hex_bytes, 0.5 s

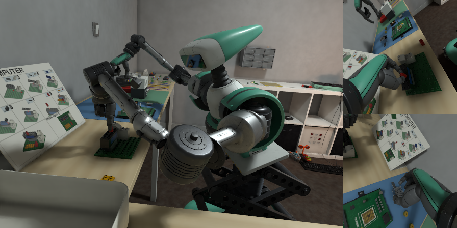R -246 191 1060, 1 100 0, -84 1 -54, 25, tips 15 19 124, 15 74 125, 6 44 74, -10 40 66, -21 39 60. L -194 286 694, -1 100 0, 15 0 -99, 2, tips 15 -35 124, 16 -59 125, 6 -45 63, -10 -42 56, -22 -42 51. Base. Camera 379, 2 31 95, 100 -6 0

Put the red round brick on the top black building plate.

800800800800800800BFF8008008008008008008008008008008008008008008007F880C85786182B803FFF800800800800800800800800800800800800800800800800800800
